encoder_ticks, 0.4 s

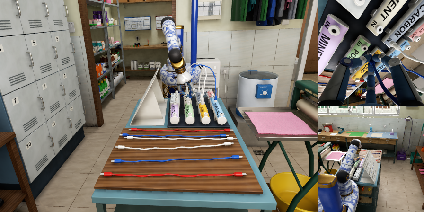R joints 12 50 19 78 7 59 -103, 598 84 924, -8 34 -94, -16 92 35, 9, tips 0 -11 145, 11 6 146, -12 7 146. Torso joints 562. Base. Camera 1825 9 1345, -92 -8 -37, -8 100 -4
2183,2613,2266,2931,2122,2719,881,9,0,-11,145,11,6,146,-12,7,146,562,0,0,2048

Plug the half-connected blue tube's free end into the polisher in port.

2207,2611,2270,2956,2125,2701,857,13,0,7,134,-18,-6,124,16,-6,125,562,0,0,2048
